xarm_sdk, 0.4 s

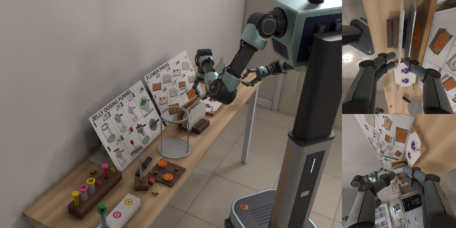R 485 17 148, 4 97 -25, -12 -24 -96, 16, tips 0 -17 146, 12 16 146, -12 16 147. L 357 354 181, 0 0 -100, 83 56 0, 17, tips 0 19 146, 12 -15 147, -12 -15 147. Base. Camera -1203 1132 1229, 77 -30 -56, -35 -93 1
right.set_servo_cartesian([485.2, 16.9, 148.1, -104.5, 6.3, -3.7])
right.set_gripper_position(106)
right.move_thumb(0.0, -16.8, 145.6)
right.move_index(11.5, 16.1, 146.3)
right.move_middle(-11.5, 16.0, 146.8)
left.set_servo_cartesian([356.8, 354.2, 181.4, 179.9, 0.0, 124.0])
left.set_gripper_position(112)
left.move_thumb(0.0, 18.7, 145.9)
left.move_index(11.5, -14.9, 146.7)
left.move_middle(-11.5, -15.2, 146.7)
base.move(0.0, 0.0, 0.0)

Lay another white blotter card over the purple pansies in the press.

right.set_servo_cartesian([485.2, 17.0, 148.2, -104.5, 6.3, -3.7])
right.set_gripper_position(109)
right.move_thumb(0.0, -16.9, 145.6)
right.move_index(11.5, 15.9, 146.3)
right.move_middle(-11.5, 16.1, 146.7)
left.set_servo_cartesian([356.9, 354.1, 181.4, 180.0, 0.0, 124.0])
left.set_gripper_position(52)
left.move_thumb(0.0, 13.7, 144.1)
left.move_index(11.5, -11.6, 145.4)
left.move_middle(-11.5, -11.8, 145.4)
